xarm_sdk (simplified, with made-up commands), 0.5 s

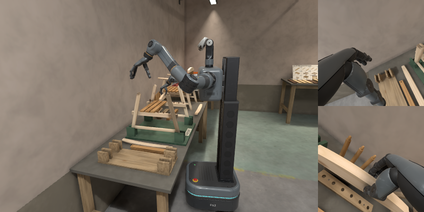R 498 -570 229, -1 0 -100, 99 -12 -1, 20, tips 17 26 123, 25 63 125, 6 63 124, -14 63 121. L 531 293 549, 0 0 -100, -100 0 0, 96, tips 17 13 122, 29 -106 123, 6 -107 125, -18 -107 121. Base. Camera 201 1554 703, 16 -95 -27, -99 -16 -4
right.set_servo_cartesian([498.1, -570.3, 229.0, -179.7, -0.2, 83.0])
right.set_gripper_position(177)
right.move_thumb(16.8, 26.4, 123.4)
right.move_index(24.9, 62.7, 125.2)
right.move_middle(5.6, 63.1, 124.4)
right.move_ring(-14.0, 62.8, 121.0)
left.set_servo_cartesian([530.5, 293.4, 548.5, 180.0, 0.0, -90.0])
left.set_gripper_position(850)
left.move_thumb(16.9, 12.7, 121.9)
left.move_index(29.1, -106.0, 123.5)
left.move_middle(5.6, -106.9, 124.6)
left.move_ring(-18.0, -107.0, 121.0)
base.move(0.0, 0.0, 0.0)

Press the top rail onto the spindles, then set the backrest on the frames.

right.set_servo_cartesian([561.9, -582.1, 301.4, -179.7, -0.2, 84.2])
right.set_gripper_position(49)
right.move_thumb(20.7, 58.2, 111.3)
right.move_index(22.9, 42.9, 117.7)
right.move_middle(5.6, 54.5, 121.0)
right.move_ring(-14.0, 58.2, 119.4)
left.set_servo_cartesian([530.2, 293.9, 548.7, 180.0, 0.0, -90.0])
base.move(0.1, 0.0, 0.0)
